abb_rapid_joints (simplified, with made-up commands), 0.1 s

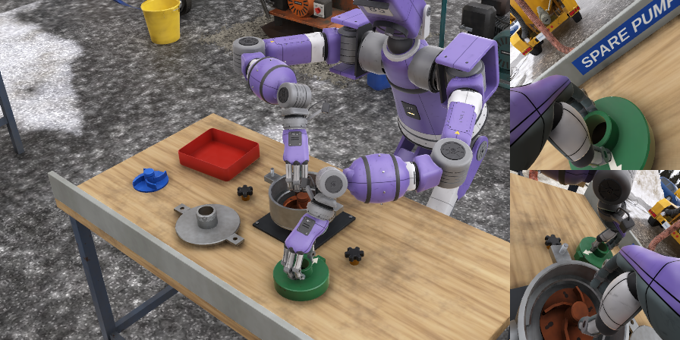R joints 126 37 -92 112 -110 60 -138, 517 -7 140, 0 0 -100, 77 64 0, 46, tips 15 16 125, 21 78 126, 4 77 125, -13 78 122. L joints 105 30 -74 72 48 -65 46, 697 143 53, 0 0 -100, -100 0 0, 48, tips 14 -15 124, 21 -79 125, 4 -78 126, -13 -71 121. Torso joints 356. Base. Camera 1634 1051 1200, -56 -62 -55, -70 71 -8
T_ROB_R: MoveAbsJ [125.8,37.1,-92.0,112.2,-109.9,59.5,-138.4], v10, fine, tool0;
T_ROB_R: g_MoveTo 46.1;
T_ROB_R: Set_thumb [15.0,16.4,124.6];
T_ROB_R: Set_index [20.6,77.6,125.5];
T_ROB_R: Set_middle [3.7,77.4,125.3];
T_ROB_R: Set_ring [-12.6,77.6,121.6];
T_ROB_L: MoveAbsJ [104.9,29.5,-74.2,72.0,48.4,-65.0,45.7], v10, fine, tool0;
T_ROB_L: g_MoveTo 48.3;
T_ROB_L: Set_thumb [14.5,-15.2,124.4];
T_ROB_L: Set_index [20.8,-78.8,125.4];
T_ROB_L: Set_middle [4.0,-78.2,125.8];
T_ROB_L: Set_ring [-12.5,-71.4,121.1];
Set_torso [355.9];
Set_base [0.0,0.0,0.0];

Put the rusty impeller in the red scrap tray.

T_ROB_R: MoveAbsJ [124.5,37.3,-92.7,112.5,-111.8,58.7,-137.8], v60, fine, tool0;
T_ROB_R: g_MoveTo 46.4;
T_ROB_R: Set_thumb [15.0,16.1,124.6];
T_ROB_R: Set_index [20.6,77.7,125.6];
T_ROB_R: Set_middle [3.6,77.1,124.8];
T_ROB_R: Set_ring [-12.6,77.5,121.6];
T_ROB_L: MoveAbsJ [105.1,29.6,-74.2,72.3,48.5,-65.3,45.8], v20, fine, tool0;
T_ROB_L: g_MoveTo 33.4;
T_ROB_L: Set_thumb [16.6,-48.1,115.5];
T_ROB_L: Set_index [20.1,-58.4,121.3];
T_ROB_L: Set_middle [4.7,-65.4,122.5];
T_ROB_L: Set_ring [-12.5,-71.9,121.2];
Set_base [-0.1,0.1,0.0];
